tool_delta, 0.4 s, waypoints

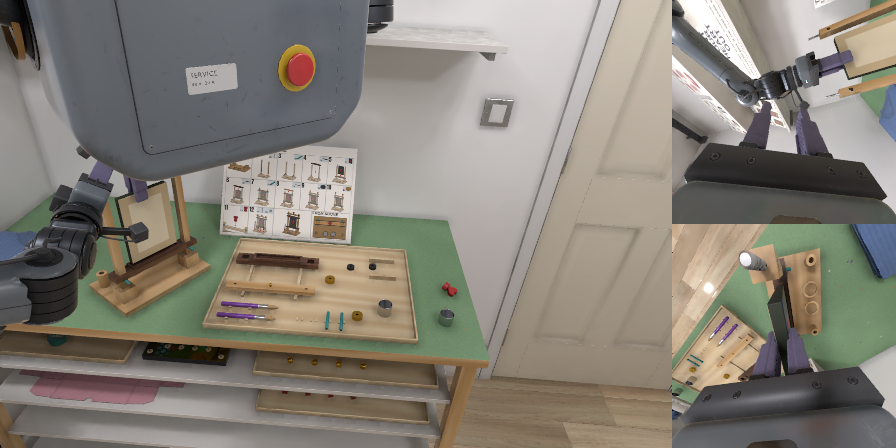R -443 511 931, 0 100 0, -80 0 60, 15. L -403 364 720, -17 -10 98, -51 86 0, 36. Base. Camera 1593, 3 52 85, 100 -5 0

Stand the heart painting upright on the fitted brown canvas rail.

R502500502499497500485 B500500500
